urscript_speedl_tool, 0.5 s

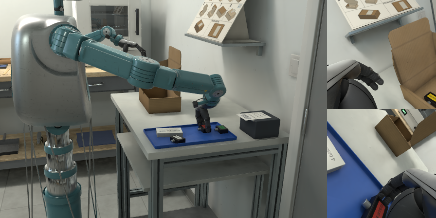R 173 500 1339, 14 99 4, -30 0 95, 46, tips 15 14 124, 21 75 125, 4 76 125. L -149 329 1887, 27 88 -40, -96 26 -8, 80, tips 15 1 124, 21 -94 125, 4 -94 126. Base. Camera 1442, 0 30 95, 100 -1 0

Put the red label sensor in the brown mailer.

speedl(in_tool([-0.002, 0.009, -0.059, 0.01, 0.00, 0.04]), a=5) # right
rq_move(176) # right
set_thumb([0.002, 0.020, -0.006]) # right
set_index([-0.001, -0.016, -0.004]) # right
set_middle([0.000, -0.012, -0.003]) # right
speedl(in_tool([0.000, 0.000, 0.000, 0.00, 0.00, 0.00]), a=5) # left
rq_move(41) # left
set_thumb([0.000, 0.000, 0.000]) # left
set_index([0.000, 0.000, 0.000]) # left
set_middle([0.000, 0.000, 0.000]) # left
set_base([0.000, 0.000, 0.000])
